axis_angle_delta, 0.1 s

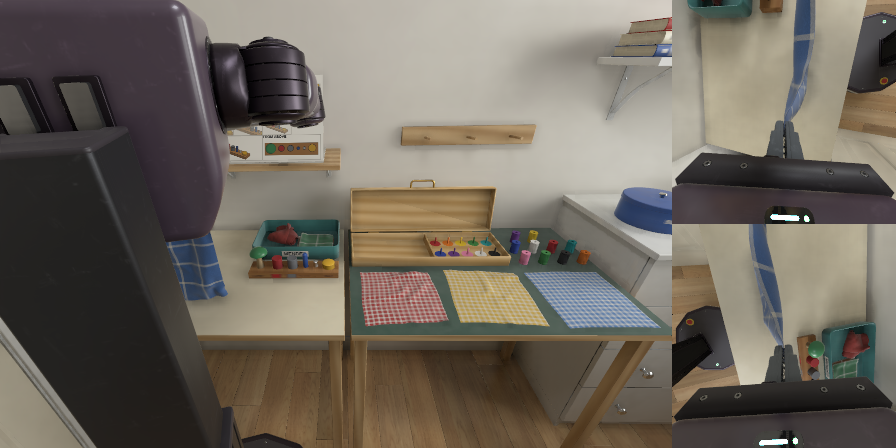R 379 -4 1081, 29 7 -96, 92 -29 25, 2. L 443 233 1082, 22 -20 -96, -94 22 -26, 2. Base. Camera -431 -200 1482, 86 -19 -48, -23 -97 -2

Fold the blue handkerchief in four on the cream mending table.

right position: 0.0 0.0 0.0; rotation: 0.51 -0.34 0.79 0.1; gripper: 0.0
left position: 0.0 0.0 0.0; gripper: 0.4
base: 0.0 0.0 0.0
